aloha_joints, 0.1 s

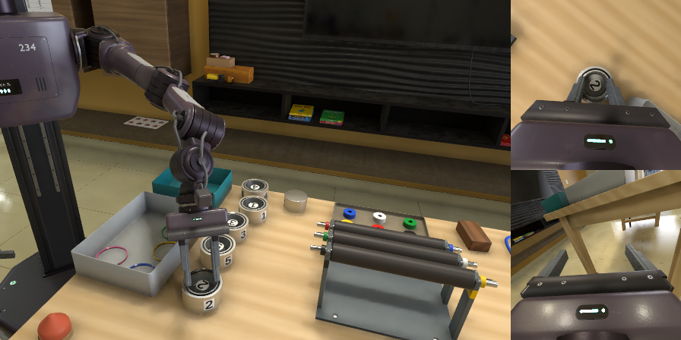R joints 7 58 -59 88 1 49 -135, 398 -144 664, 37 93 -7, 90 -38 -21, 110. L joints 75 19 -60 36 -58 -21 -111, 776 191 803, 50 -17 -85, -32 -95 0, 41. Torso joints 604. Camera 1235 -18 1283, -73 51 -46, 55 83 4
[1.301, 0.338, -1.048, 0.624, -1.006, -0.363, -1.930, 0.37, 0.122, 1.018, -1.037, 1.539, 0.021, 0.847, -2.353, 1.00, 0.604]

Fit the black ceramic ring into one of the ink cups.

[1.300, 0.338, -1.048, 0.628, -1.008, -0.365, -1.928, 0.28, 0.123, 1.018, -1.037, 1.539, 0.021, 0.847, -2.353, 1.00, 0.604]
